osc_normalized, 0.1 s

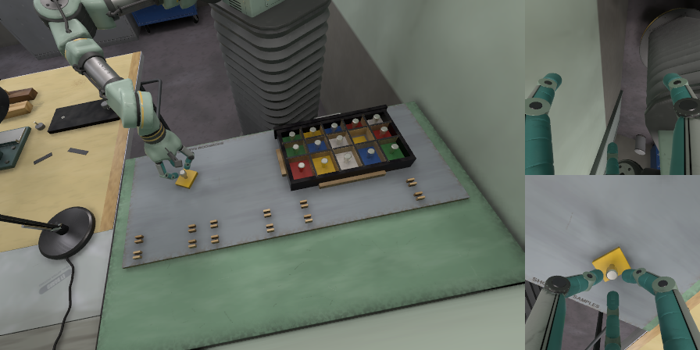R 264 -584 84, 0 0 -100, -46 -89 0, 30, tips 0 -23 146, 20 12 147, -20 12 146. L 263 158 353, -12 39 -92, 4 -92 -39, 142, tips 0 82 147, 71 -41 147, -71 -41 147. Base. Camera 779 -590 679, -46 26 -85, 63 77 -11

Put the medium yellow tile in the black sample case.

[-0.001, 0.003, -0.039, 0.000, 0.000, 0.000, 0.58, 0.000, 0.000, 0.000, 0.000, 0.000, 0.000, 0.000, 0.000, 0.000, 0.000, 0.000, 0.000, 0.000, 0.000, 0.000, -1.00, 0.000, 0.000, 0.000, 0.000, 0.000, 0.000, 0.000, 0.000, 0.000, 0.000, 0.000, 0.000]
